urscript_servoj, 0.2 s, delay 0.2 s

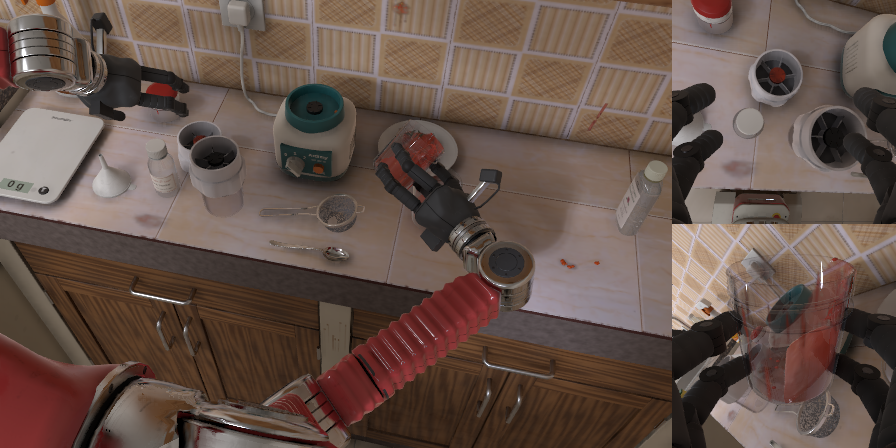R joints 24 -7 43 89 66 -86 54, 600 -278 1035, 74 67 -4, 47 -57 -67, 62, tips 18 -35 146, 18 43 146, -18 41 146, -18 -33 145. L joints 80 39 -86 108 -131 70 -8, 602 121 1079, 59 -13 -80, 7 -98 21, 92, tips 18 54 146, 18 -54 147, -18 -54 146, -18 54 147. Torso joints 560. Camera -71 -321 1746, 60 13 -79, 22 -98 0
servoj([0.4123, -0.1267, 0.7567, 1.5573, 1.1528, -1.5076, 0.9347]) # right
rq_move(129) # right
set_thumb([0.018, -0.035, 0.146]) # right
set_index([0.018, 0.043, 0.146]) # right
set_middle([-0.018, 0.041, 0.146]) # right
set_ring([-0.018, -0.033, 0.145]) # right
servoj([1.3939, 0.6877, -1.5033, 1.8808, -2.2904, 1.2188, -0.1372]) # left
rq_move(69) # left
set_thumb([0.018, 0.054, 0.146]) # left
set_index([0.018, -0.054, 0.147]) # left
set_middle([-0.018, -0.054, 0.146]) # left
set_ring([-0.018, 0.054, 0.147]) # left
set_torso([0.560])

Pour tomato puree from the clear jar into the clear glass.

servoj([0.3724, -0.1084, 0.7013, 1.5932, 1.1740, -1.4425, 0.4138]) # right
rq_move(159) # right
set_thumb([0.018, 0.005, 0.130]) # right
set_index([0.018, -0.014, 0.123]) # right
set_middle([-0.018, -0.014, 0.122]) # right
set_ring([-0.018, 0.019, 0.119]) # right
rq_move(68) # left
